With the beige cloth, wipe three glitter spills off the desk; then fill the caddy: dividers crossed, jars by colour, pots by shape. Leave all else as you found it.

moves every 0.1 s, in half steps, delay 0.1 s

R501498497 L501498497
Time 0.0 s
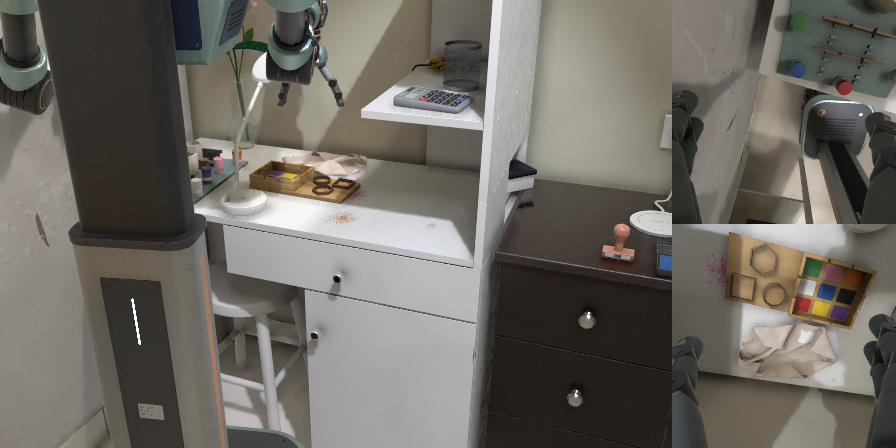C525 R482619683500600500401500517126t500425646i512574647m488574647e475576605 L352620679500600500599500483126t500575645i512426647m488426647e340587605

R505502488 L503502489500502500500
R509508476501500502500 L502508476502504499500
R519518454500500504500 L504520451502508499500
R526528431501500506500 L505530427503512498500
R530536410503500505500 L509538406503516498500
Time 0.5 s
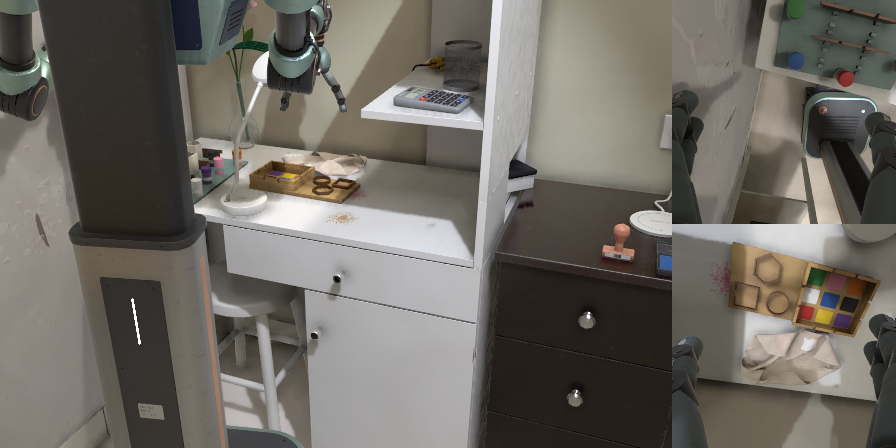C525 R485623675498600500402498517126t500425646i512574647m488574647e477583598 L353625671501600501597499478126t500575645i512426647m488426647e336590596

R528540398503500505500 L511544393502520499500
R521540394502500503500 L511546389502520499500
R516542393501500502500 L512546388500520500500
R511540393 L514544390500520500500
R510538392 L514544390498520501500
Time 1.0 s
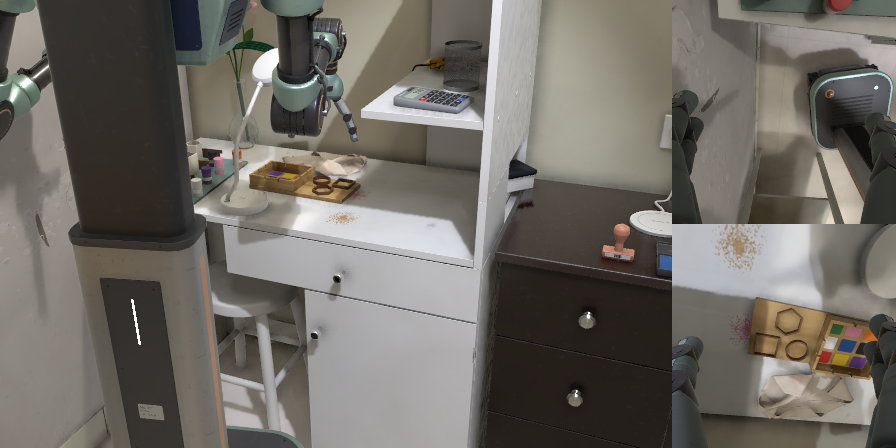C525 R490633649495600503402495517126t500425646i512574647m488574647e479596572 L356636644501600503592500461126t500575645i512426647m488426647e329592568

R508536388499500498500 L514544387498520501500
R505532390 L515542389498520501500
R504532389499500498500 L514544387498520501500
R503530391499500498500 L515542391500520500500
R503532391498500497500 L515542391498520501500
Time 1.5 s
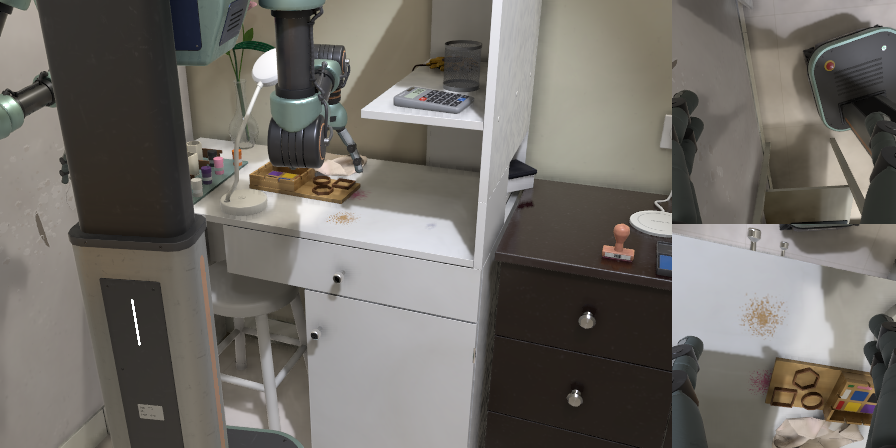C525 R491642621496600502402496517126t500425646i512574647m488574647e480600543 L359648615501600502584500445126t500575645i512426647m488426647e332587540

R503532391 L514542390498520501500
R502532390498500497500 L514542394498520501500
R500530391 L513536404498518501500
R501530392498500497500 L510530422498514501500
R502526401 L506520448500508500500
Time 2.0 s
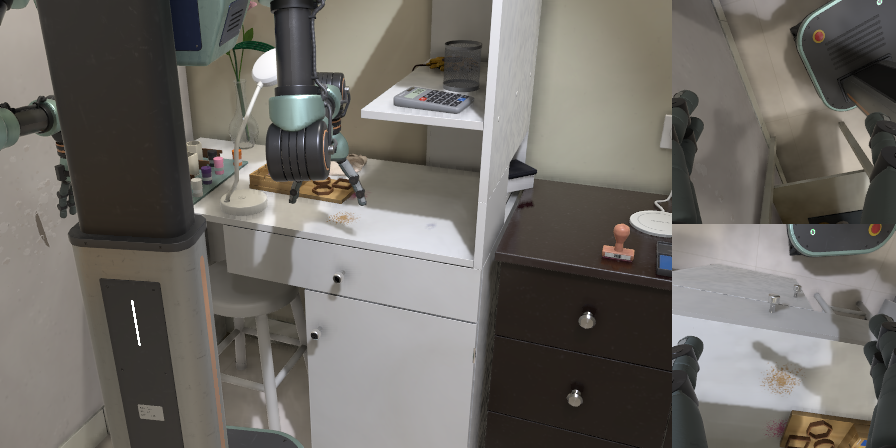C525 R492650592499600501401499517126t500425646i512574647m488574647e483592513 L363658590500600500573500432126t500575645i512426647m488426647e344577516

R501520423 L503510473500504500500
R501516446497500499500 L501504490
R500508472
hold
R500500500
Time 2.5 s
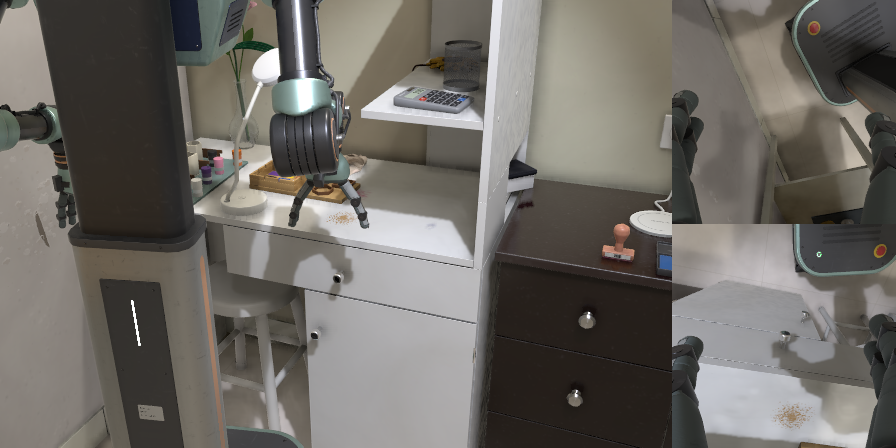C525 R492654580500600500401500517126t500425646i512574647m488574647e485585501 L363659586500600500572500431126t500575645i512426647m488426647e346575513

hold
L500500500
B500500498
B500500492
B500500483
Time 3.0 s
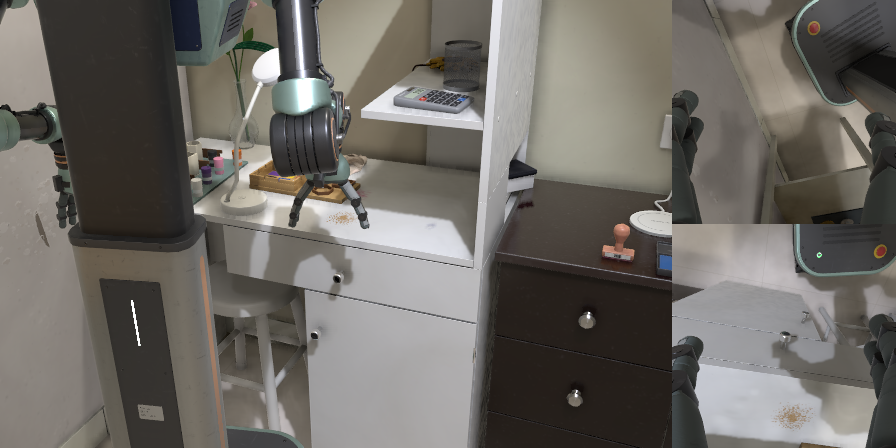C525 R492654579500600500402500518126t500425646i512574647m488574647e485585501 L364659587500600500572500430126t500575645i512426647m488426647e346575514

B500500474
B500500466
B500500458
B500500450
B500501443
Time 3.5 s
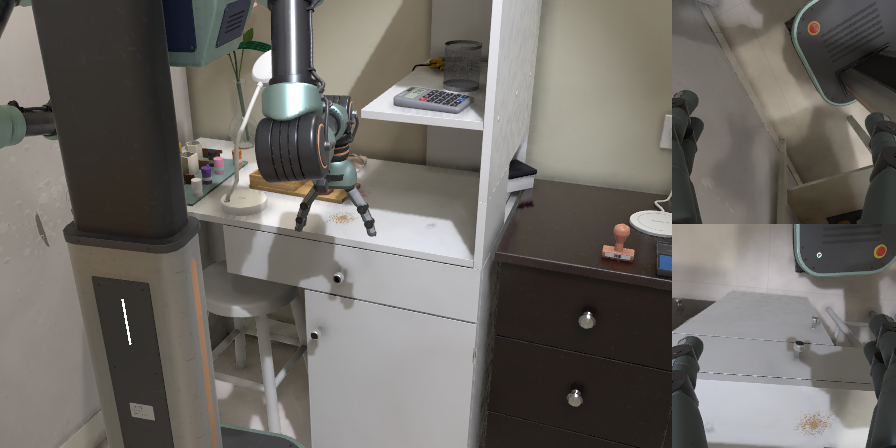C525 R497654570500600500405500531126t500425646i512574647m488574647e479585493 L370659594500600500562500422126t500575645i512426647m488426647e343575524

B501501438
B501500431
B501500427
B500500422
B500501418
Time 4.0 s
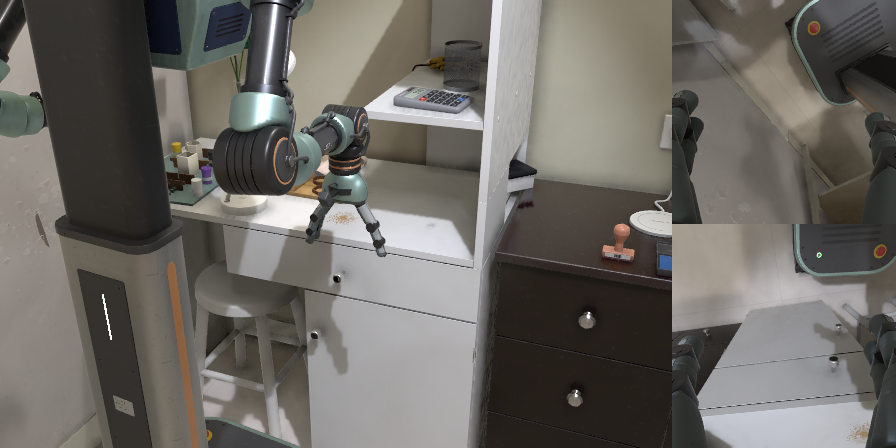C525 R502654548500600500417500555126t500425646i512574647m488574647e466585480 L386659606500600500538500408126t500575645i512426647m488426647e341575543

B500500415
B500500413
B500500411
B501501412
B501501413
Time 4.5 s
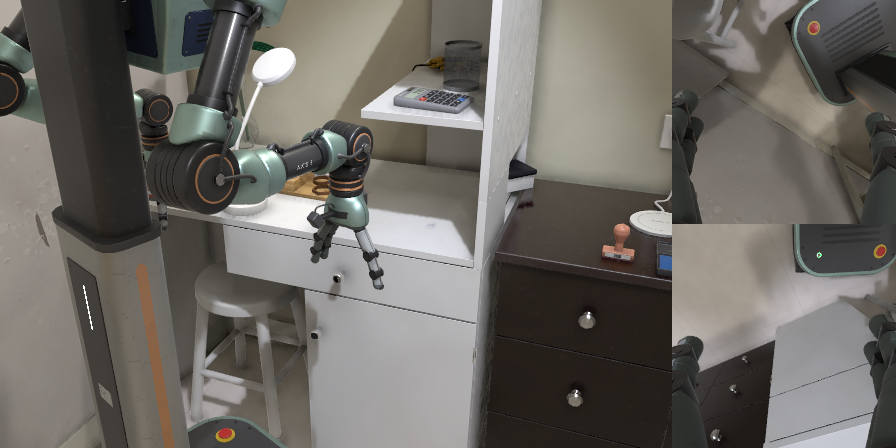C525 R500654525500600500435500576126t500425646i512574647m488574647e445585469 L405659612500600500511500401126t500575645i512426647m488426647e345575567

B501501414
B500500417
B500500420
B500500426
B500500430
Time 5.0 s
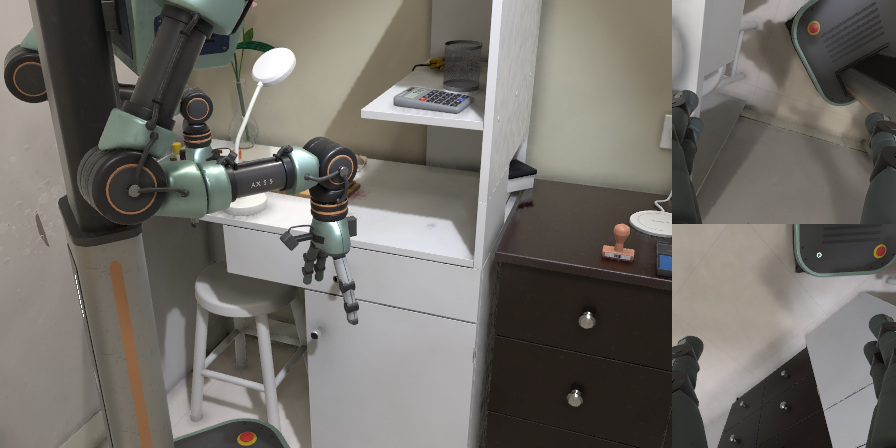C525 R491654500500600500463500593126t500425646i512574647m488574647e423585465 L428659613500600500479500402126t500575645i512426647m488426647e356575588

B500500435
B500500443
B501501449
B501501456
B500500464
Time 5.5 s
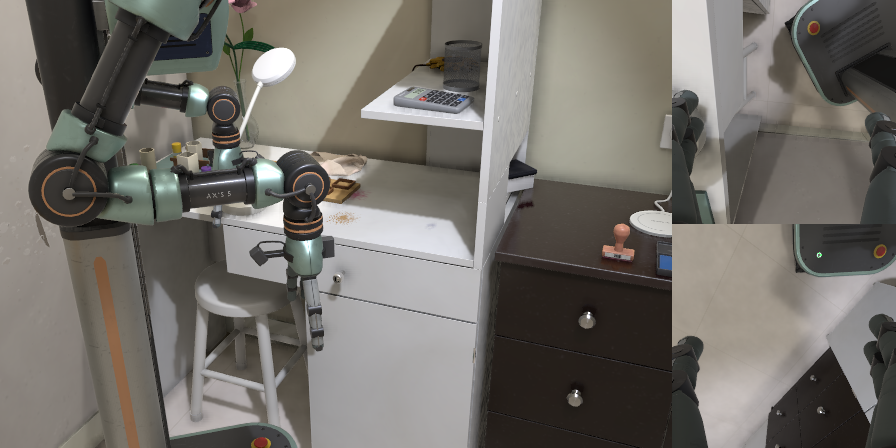C525 R482654489500600500480500598126t500425646i512574647m488574647e407585466 L441659611500600500462500407126t500575645i512426647m488426647e367575600

B500500473
B500500481
B500500490
hold
hold
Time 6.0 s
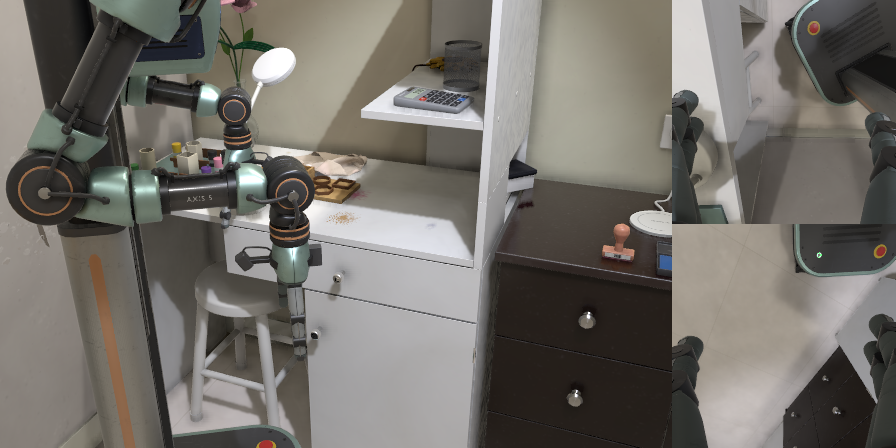C525 R479654485500600500486500599126t500425646i512574647m488574647e402585467 L445659610500600500457500410126t500575645i512426647m488426647e370575603

hold
L499500510502500503500
L498500520504500507500
L498502536507502512500
L495502550510502520500
L493504567513502525500
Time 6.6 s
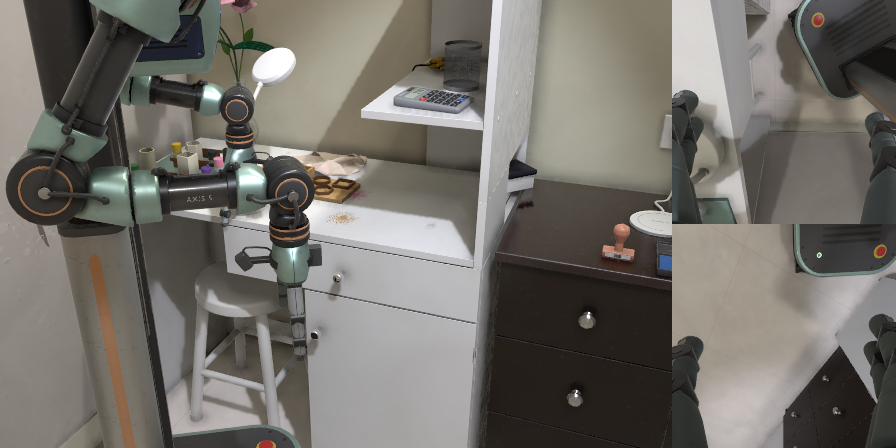C525 R479654485500600500485500599126t500425646i512574647m488574647e403585467 L444660615494600504456501410126t500575645i512426647m488426647e373578610

L492504577515502529500
L493504586517502532500
L493502586518502534500
L491502587518502534500
L490504581517502532500
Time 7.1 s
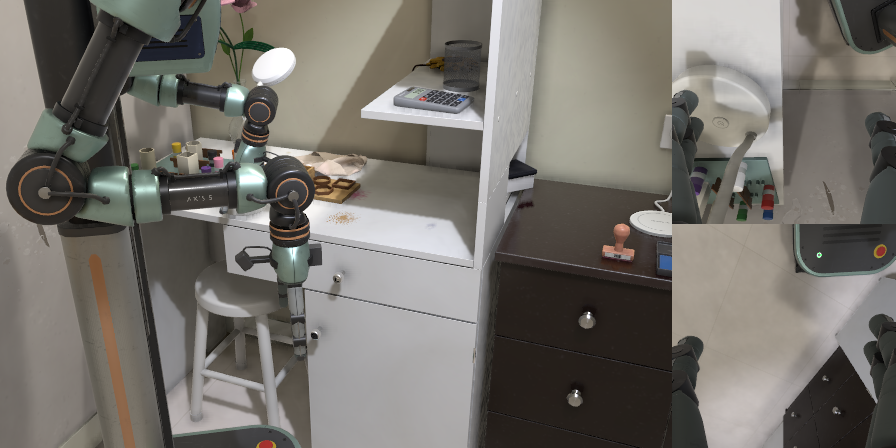C525 R479654485500600500485500599126t500425646i512574647m488574647e403585467 L441661636468593517455501411126t500575645i512426647m488426647e385584626

L493504570514500527500
L493502555511500522500
L496500540507502516500
L496502525506502510500
hold
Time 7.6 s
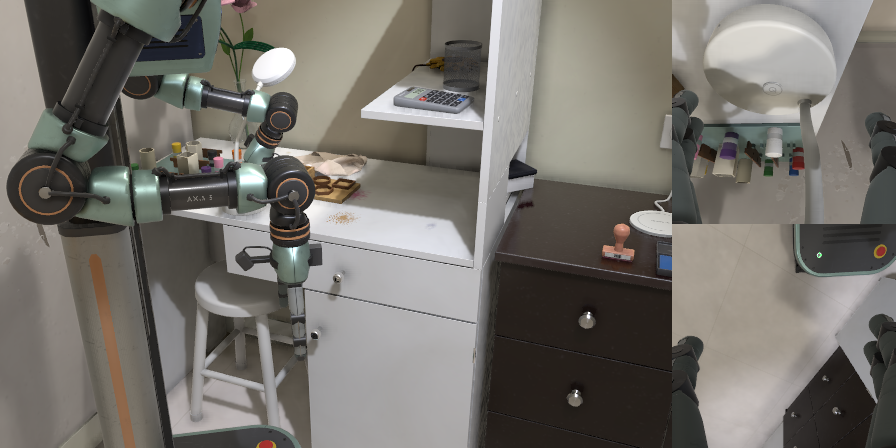C525 R479654485500600500485500599126t500425646i512574647m488574647e403585467 L439661651450583526454499411126t500575645i512426647m488426647e394587631

L499500503
L500498500500500500500
hold
L500500500
L506506499500502500500
L511514498500504500500
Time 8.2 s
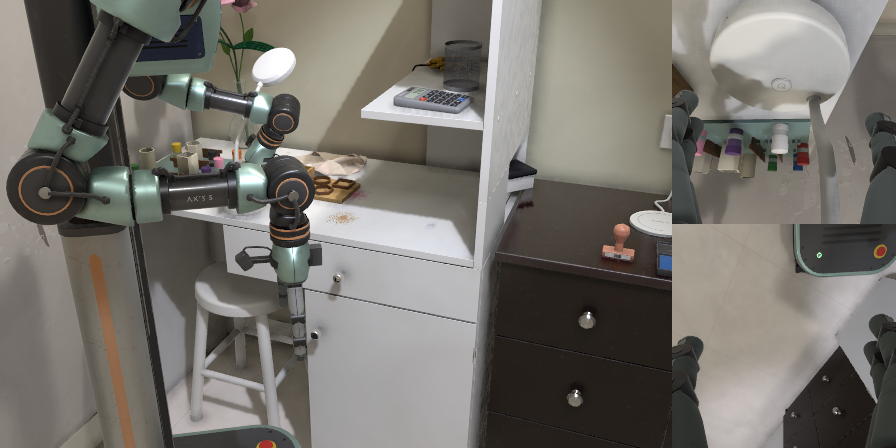C525 R479654485500600500485500599126t500425646i512574647m488574647e403585467 L439662652449582526454500411126t500575645i512426647m488426647e394587631

L511524498500504500500
L507532500500504500500
L502534503500504500500
L496530505t500496500i500504500m500504500
L493524504t500495500i500505500m500505500
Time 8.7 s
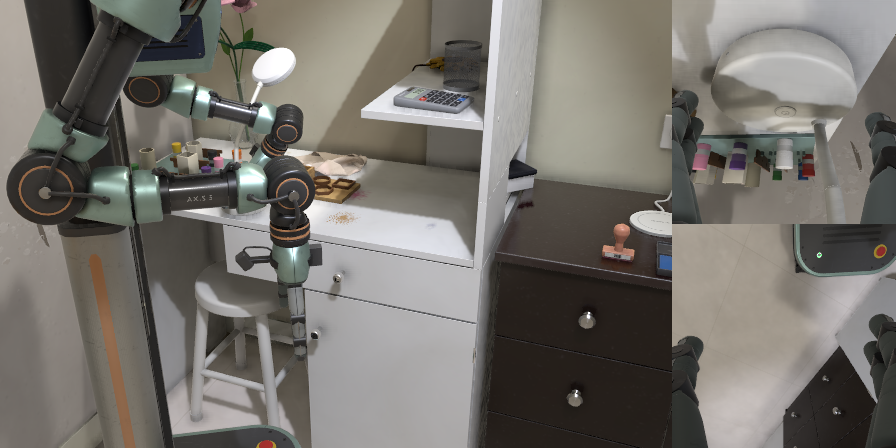C525 R479654485500600500485500599126t500425646i512574647m488574647e403585467 L440670652450582528451500413126t500574646i512427647m488427647e397590627

L494516501t500495500i500505500m500505500
L497508499t500496500i500504500m500504500
Lt500496500i500505500m500505500
L500500500i500504500m500504500
Lt500497500i500504500m500504500
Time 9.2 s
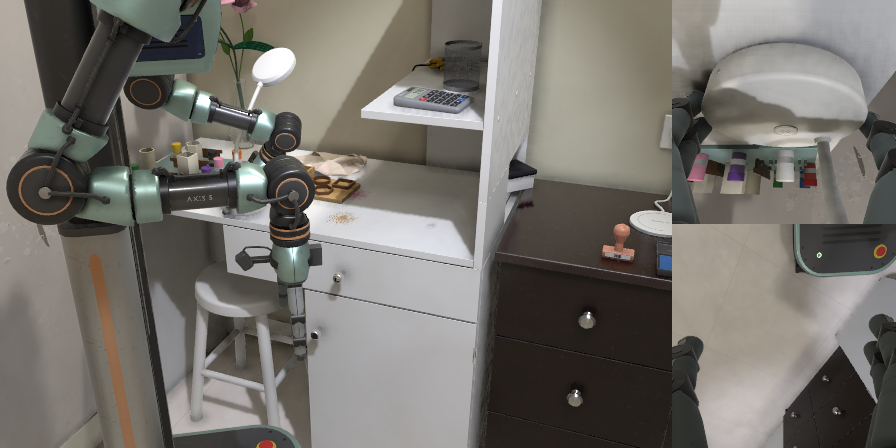C525 R479654485500600500485500599126t500425646i512574647m488574647e403585467 L440672653450582528451500413114t500567646i512436647m488436647e398590626

Lt500497500i500504500m500504500
Lt500502500i500501500m500504500
Lt500489503i500509502m500508502
Lt500473503i500519503m500518503
Lt500461501i500528502m500527502
Li500528502
Lt500463500i500530501m500529501
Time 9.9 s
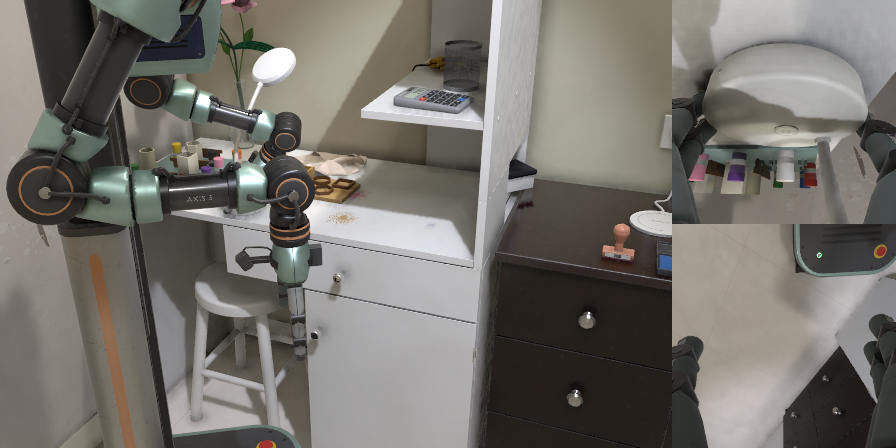C525 R479654485500600500485500599126t500425646i512574647m488574647e403585467 L440672653450582528451500413108t500563646i512438647m488438647e398590626

hold
L500496500
L500486500
L499472503500502500500
L496458509501508497500
L494448517500514496500
L494442529500520496500
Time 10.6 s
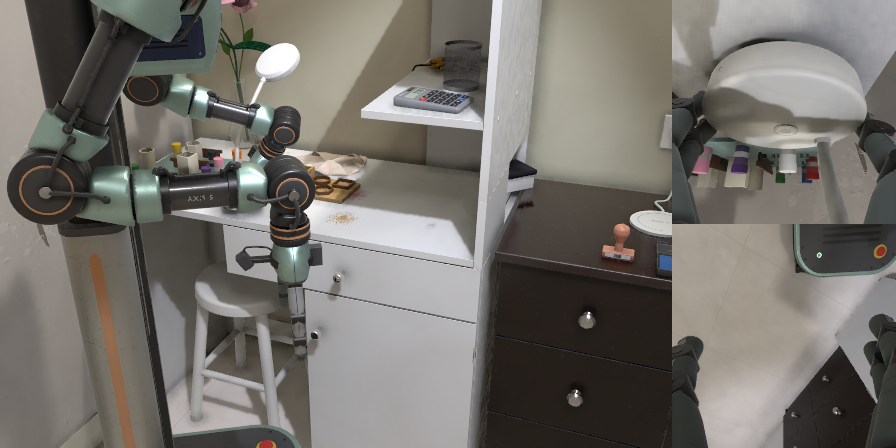C525 R479654485500600500485500599126t500425646i512574647m488574647e403585467 L439666654452583530448500415108t500563646i512438647m488438647e393587631

L498438543497526495500
L501446557498530497500
L506456569496530498500
L511468573497528499500
L514474575497528499500
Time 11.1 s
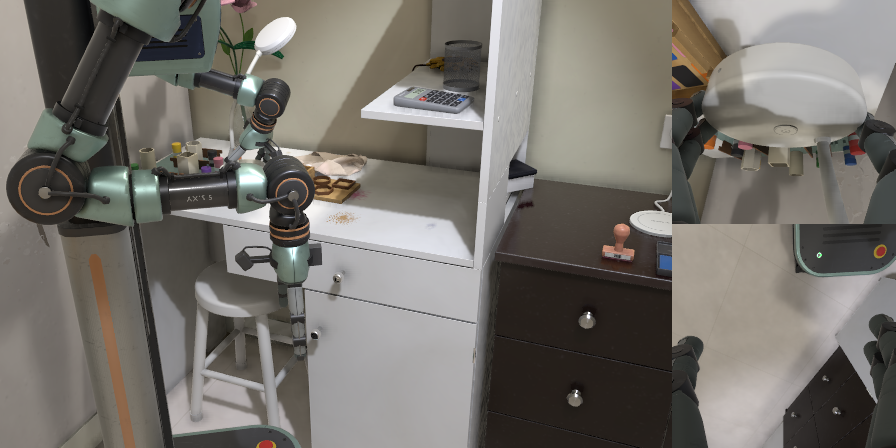C525 R479654485500600500485500599126t500425646i512574647m488574647e403585467 L439654668463585538429500430108t500563646i512438647m488438647e390570653

L515482577498528501500
L514486578498528504500
L515492577498526504500
L515494577498524501500
L516494579498524501500
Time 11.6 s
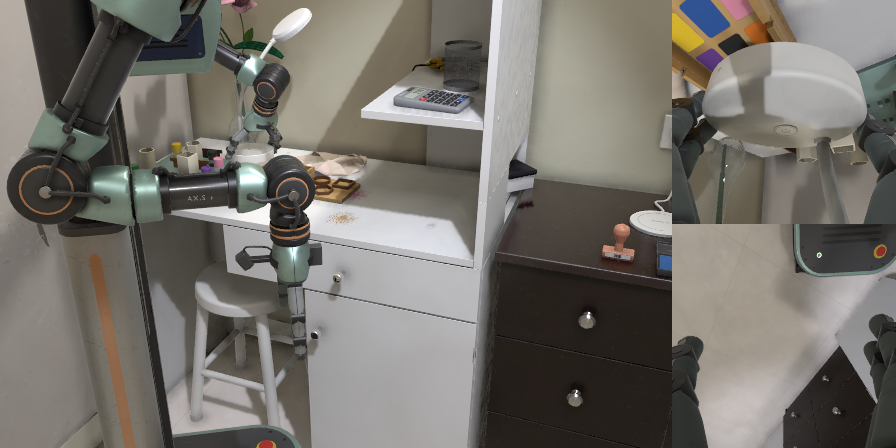C525 R479654485500600500485500599126t500425646i512574647m488574647e403585467 L443651689471585543414497449108t500563646i512438647m488438647e396554669

L515496577499524503500
L514500578501524502500
L514500578501524502500
L512502579501524502500
L510506576501524502500
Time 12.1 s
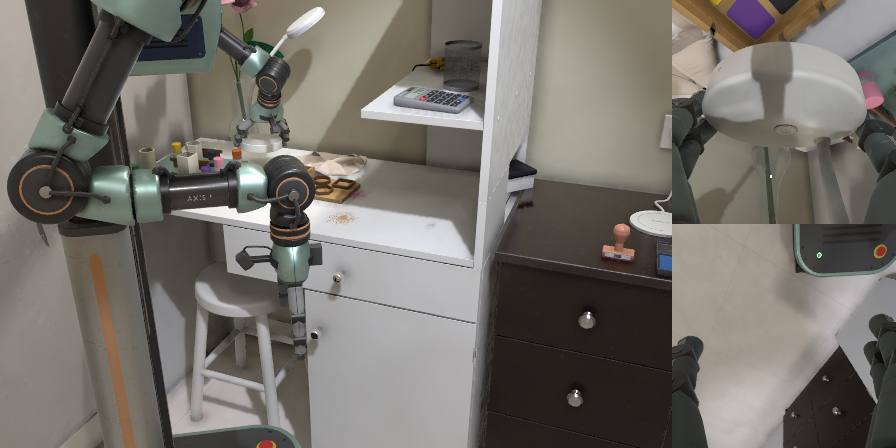C525 R479654485500600500485500599126t500425646i512574647m488574647e403585467 L447652710479585548405494469108t500563646i512438647m488438647e401549673

L510510576503522501500
L506514576503522501500
L502520573504520500500
L495526570505518497500
L486536566506516494500
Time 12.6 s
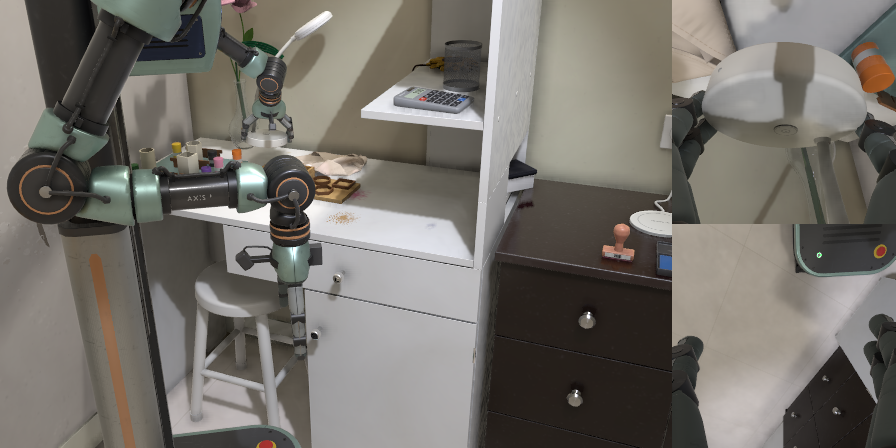C525 R479654485500600500485500599126t500425646i512574647m488574647e403585467 L449657730487584553401493487108t500563646i512438647m488438647e403557670

L479542559507514491500
L475548548507510491500
L477546535507508491500
L483538519
L493528504
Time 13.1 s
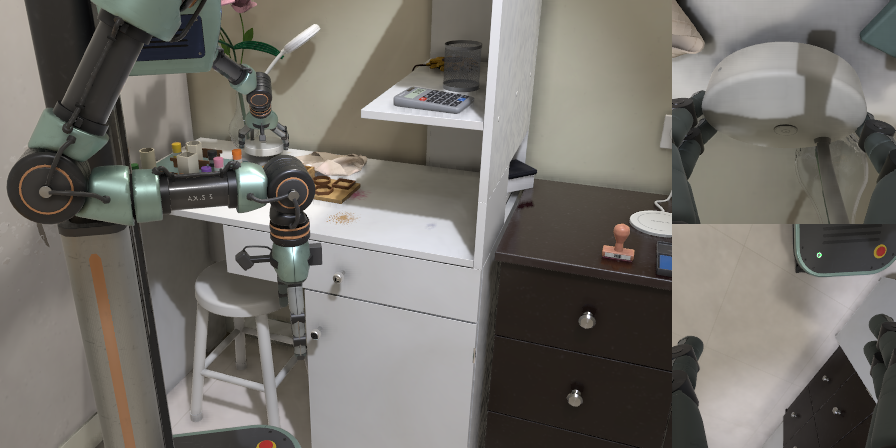C525 R479654486500600500485500599126t500425646i512574647m488574647e403585467 L443669744498582557400499497108t500563646i512438647m488438647e408569663

L501512497
hold
hold
hold
L499500498t500473501i500523502m500523502
Lt500491501i500508501m500508501
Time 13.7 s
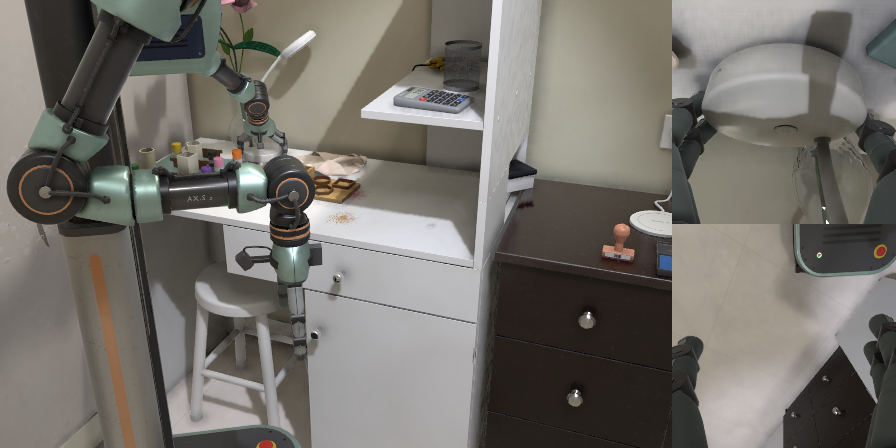C525 R479654485500600500485500599126t500425646i512574647m488574647e403585467 L443672744498582557400500497109t500563646i512438647m488438647e410571662

Lt500501500i500499500m500499500
Lt500502500i500498500m500498500
L501498497t500502500i500497500m500497500
Lt500503500i500496500m500496500
Lt500504500i500495500m500496500
Lt500503500i500497500
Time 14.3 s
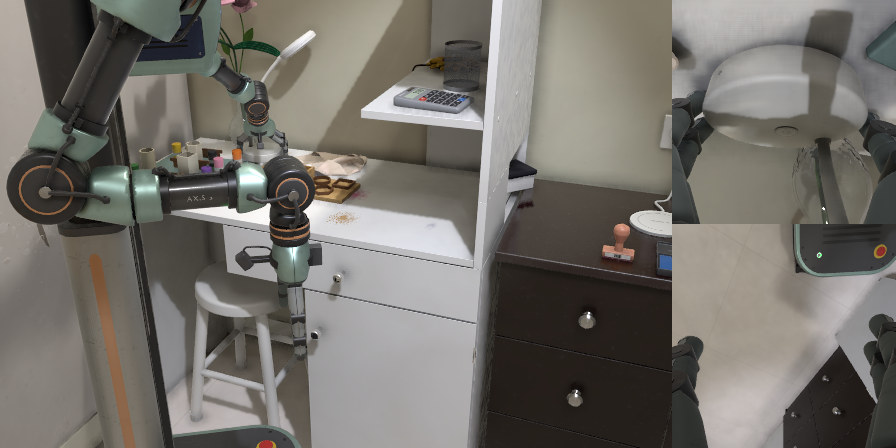C525 R479654485500600500485500599126t500425646i512574647m488574647e403585467 L443672744498582557400500497123t500571646i512430647m488431647e410571662

Lt500501500
hold
L499496498t500503500i500497500m500496500
L499484494500502496500t500505500i500496500m500495500
L499470491500502493500t500504500
L498456485501504490500
L499452479500504488500
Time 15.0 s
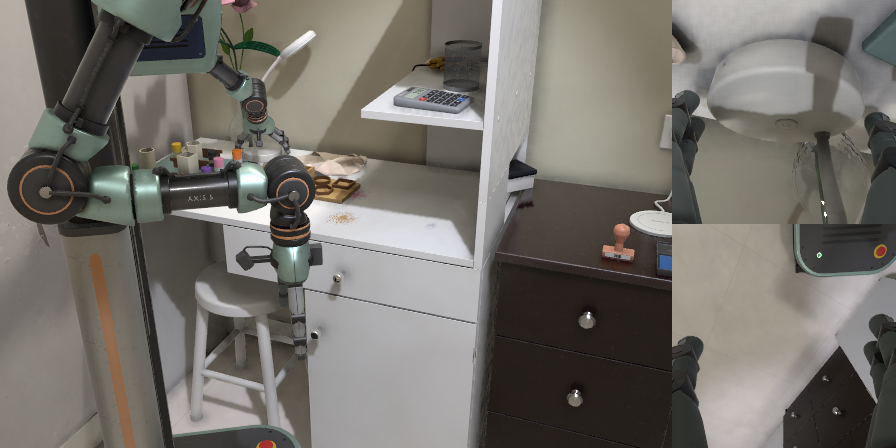C525 R479654485500600500485500599126t500425646i512574647m488574647e403585467 L443669743501582558400503498126t500575646i512426646m488426647e403565665

L508456474496500489500
L519466473491494489500
L533474466485486490500
L541480459480482491500
L547480449478476490500
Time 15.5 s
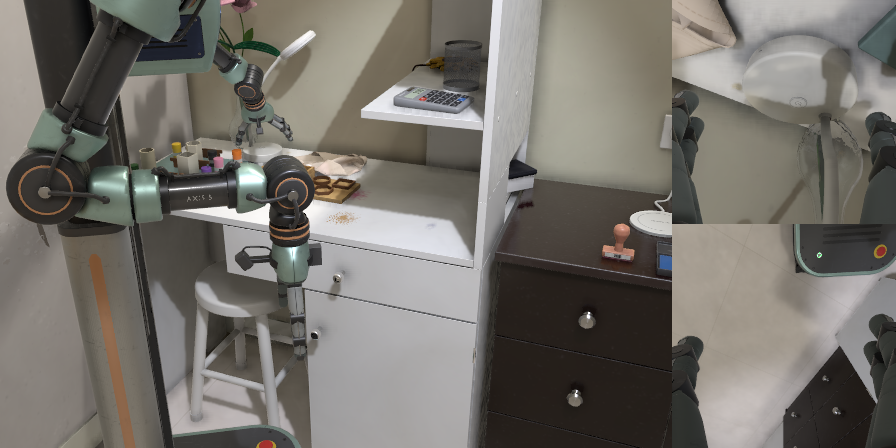C525 R479654485500600500485500599126t500425646i512574647m488574647e403585467 L448660736507585552401513492126t500575646i512426646m488426647e401552672

L542482445478472490500
L540484442478470490500
L534488440478470490500
L530490438478468490500
L526492438479468492500
